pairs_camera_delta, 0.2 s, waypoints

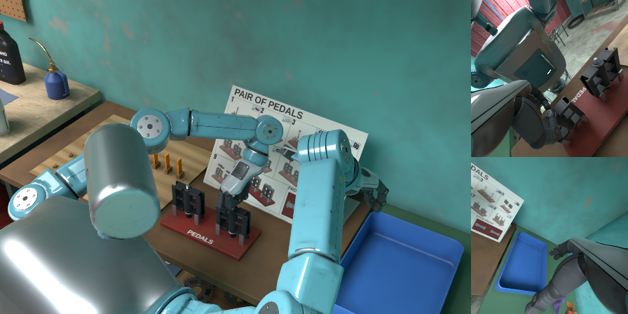R 213 107 1032, -1 80 60, 83 -33 45, 96, tips 15 -12 123, 21 106 124, 4 106 125. L -4 130 1405, -1 79 61, 65 -46 60, 9, tips 17 -29 106, 19 -63 107, 6 -45 65. Base. Camera 1067, 1 -80 -60

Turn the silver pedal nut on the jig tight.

R: position x=+0 y=+0 z=-1 thumb thumb_x=+0 thumb_y=+0 thumb_z=+0 | L: position x=+0 y=-1 z=-1 rotation rx=-0.1 ry=-22.3 rz=-17.0 grip=+1 thumb thumb_x=+0 thumb_y=+0 thumb_z=+0 index index_x=-1 index_y=-2 index_z=+0 middle middle_x=+0 middle_y=+1 middle_z=+8 | base forward=+0 left=+0 turn_left=+0.0
